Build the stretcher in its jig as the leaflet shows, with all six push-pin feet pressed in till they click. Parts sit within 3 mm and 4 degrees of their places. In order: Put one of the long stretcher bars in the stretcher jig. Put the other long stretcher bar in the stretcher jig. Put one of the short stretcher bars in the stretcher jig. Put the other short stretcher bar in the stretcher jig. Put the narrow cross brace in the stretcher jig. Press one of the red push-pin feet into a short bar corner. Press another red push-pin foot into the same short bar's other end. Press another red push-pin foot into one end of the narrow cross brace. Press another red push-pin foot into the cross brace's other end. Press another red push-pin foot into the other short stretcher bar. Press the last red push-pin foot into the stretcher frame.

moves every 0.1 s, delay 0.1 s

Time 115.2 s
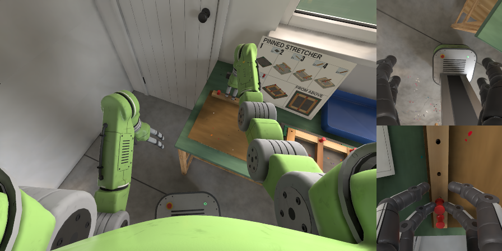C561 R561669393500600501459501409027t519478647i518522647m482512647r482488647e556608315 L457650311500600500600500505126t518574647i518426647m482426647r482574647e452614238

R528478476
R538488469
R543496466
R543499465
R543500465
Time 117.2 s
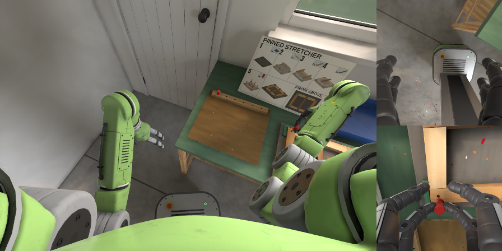C561 R634666336500600500459500409027t519478647i518522647m482512647r482488647e582619281 L457650311500600500600500505126t518574647i518426647m482426647r482574647e451614239

R499501500
R499504501
R499504501
R499503500
R499504500
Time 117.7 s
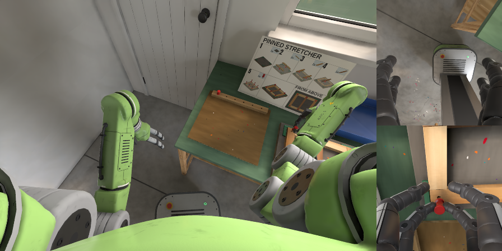C561 R634668337500600500459500409027t519478647i518522647m482512647r482488647e581620281 L457650311500600500600500505126t518574647i518426647m482426647r482574647e451614239

R499504499
hold
hold
hold
R500504499
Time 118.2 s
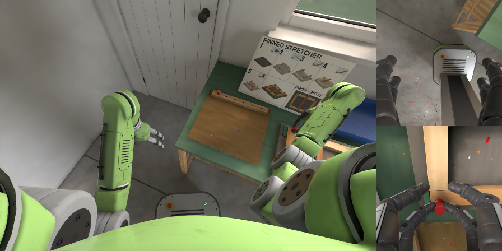C561 R634669337500600500459500409027t519478647i518522647m482512647r482488647e582620281 L457650311500600500600500505126t518574647i518426647m482426647r482574647e452614239

R500508499
R499510499
R499509499
R499510498
R499511498
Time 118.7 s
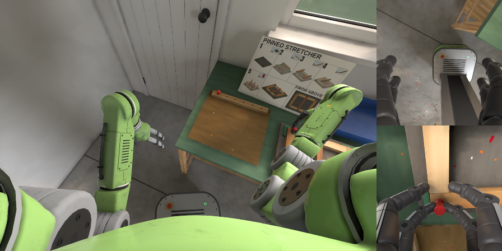C561 R634672337500600501459501409027t519478647i518522647m482512647r482488647e582622282 L457650312500600500600500505126t518574647i518426647m482426647r482574647e452614240

R499511498
R500510499
hold
R499509498
R499506498
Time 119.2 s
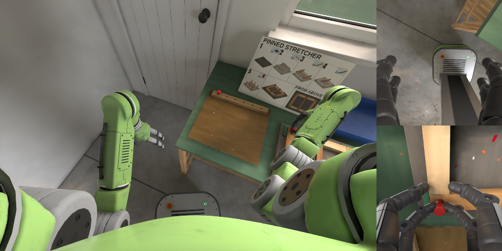C561 R634673338500600501459501409027t519478647i518522647m482512646r482488646e582622282 L457650312500600500600500505126t518574647i518426647m482426647r482574647e452614240

R499503498
R499500498
R499498498
hold
hold
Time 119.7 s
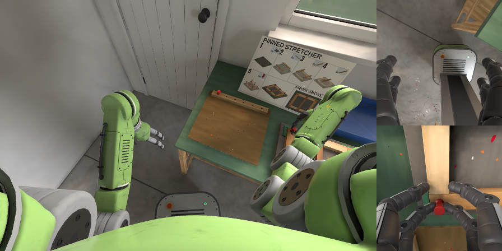C561 R634672337500600500459500409027t519478647i518522647m482512647r482488647e581622281 L457650311500600500600500505126t518574647i518426647m482426647r482574647e451614239

Rm500492497r500509497
Rm500497499r500503499
R500498499i500501500m500501500r500499500
Rt500498500i500502500m500501500r500499500
Rt500497500i500503500m500502500r500498500
R499497499t500498500i500502500
R499487499t500501500i500499500
R497477501t500503500i500498500m500504500r500496500
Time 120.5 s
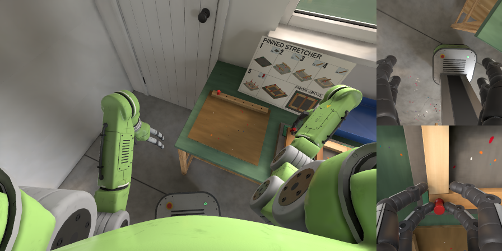C561 R634670337500600500459500409032t519476647i518524647m482515647r482484648e581621281 L457650311500600500600500505126t518574647i518426647m482426647r482574647e451614239

R485477510m500505499r500496499
R472483519t500501500m500505499r500496499
R463491526i500499500m500505500r500496500
R459496530m500503500r500497500
R457498530
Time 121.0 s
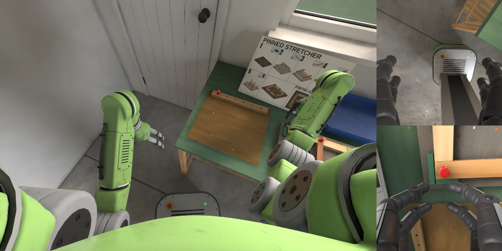C561 R619663348501600500459500409027t519479647i518522647m482521647r482479647e576618286 L457650311500600500600500505126t518574647i518426647m482426647r482574647e452614239

R457499530
R457499530
R457499530
R457499530
R457499530
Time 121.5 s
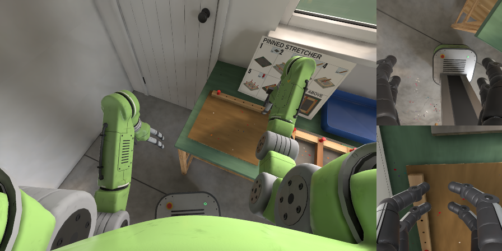C561 R595663365501600500459500409027t519479647i518522647m482522646r482478647e568618295 L457650311500600500600500505126t518574647i518426647m482426647r482574647e452614239

R458499530
R457499530
R458499530
R457498530
R457498530
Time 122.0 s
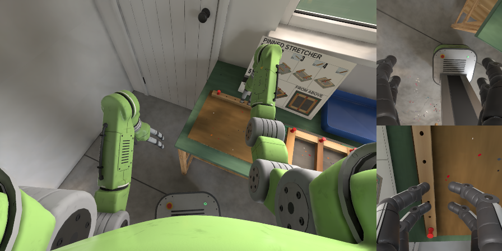C561 R572663382501600499459500409027t519479647i518522647m482522646r482478647e560613307 L457650311500600500600500505126t518574647i518426647m482426647r482574647e452614239

R458499530
R460501529
R463504527
R472509520
R483513512
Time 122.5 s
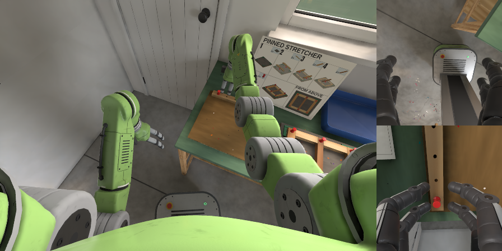C561 R551665397501600499459499409027t519479647i518522647m482522646r482478647e551603320 L457650311500600500600500505126t518574647i518426647m482426647r482574647e452614238

R493509505
hold
R501499499
hold
hold
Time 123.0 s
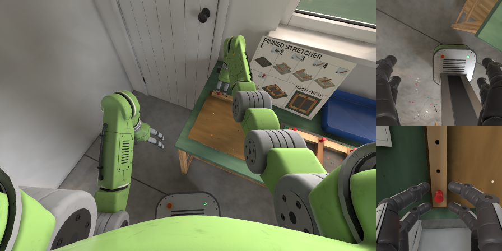C561 R549668399500600500459500409027t519479647i518522647m482522646r482478647e550602321 L457650311500600500600500505126t518574647i518426647m482426647r482574647e452614239

hold
R501500499
hold
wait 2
R500507499
R501515499
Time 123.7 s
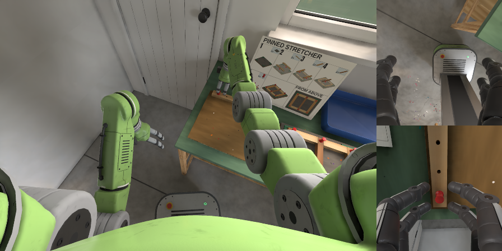C561 R549669399500600500459500409027t519479647i518522647m482522646r482478647e550602321 L457650311500600500600500505126t518574647i518426647m482426647r482574647e452614239

R501517498
R501515498
R500509499
hold
R500499498500500501500
